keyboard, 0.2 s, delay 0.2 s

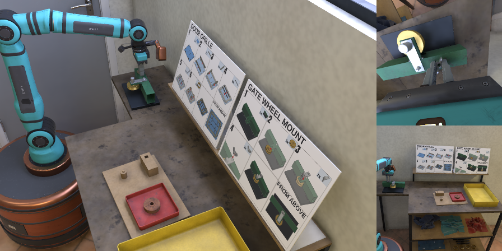R -230 1025 1607, 0 100 0, -33 0 94, 15. Base. Camera 1123, 0 65 76, 100 0 0

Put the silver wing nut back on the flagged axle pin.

> d6 r9 s18 x15
